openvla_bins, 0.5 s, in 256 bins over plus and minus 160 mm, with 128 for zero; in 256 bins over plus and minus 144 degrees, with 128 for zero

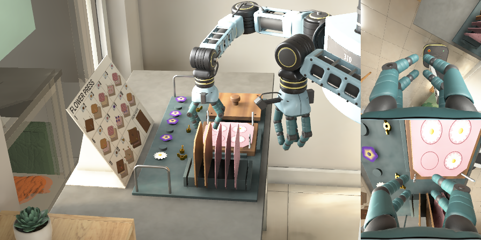R 84 7 1924, 7 88 47, 98 2 -18, 44, tips 18 -30 131, 19 29 131, -19 30 131, -19 -30 131. L 258 48 1401, 5 88 47, -27 -44 86, 8, tips 19 12 131, 19 -12 131, -19 -12 131, -19 12 131. Base. Camera 1028, -5 -88 -47

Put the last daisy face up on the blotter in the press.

37 159 121 128 128 128 100 128 128 128 128 128 128 128 128 128 128 128 128 128 128 128 128 128 128 17 128 128 128 128 128 128 128 128 128 128 128 128 128 128 128
